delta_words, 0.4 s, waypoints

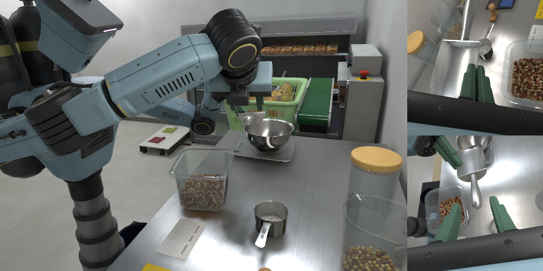R 80 189 614, 18 70 68, 97 -1 -25, 46. L 83 254 767, 25 59 -77, -85 51 12, 2. Camera 498, -3 38 92, 100 7 0

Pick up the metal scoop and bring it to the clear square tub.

R right 2 down 13 away 7 tipaway 1 cw 1 tipleft 2 L left 2 down 1 near 1 tipaway 0 close 2
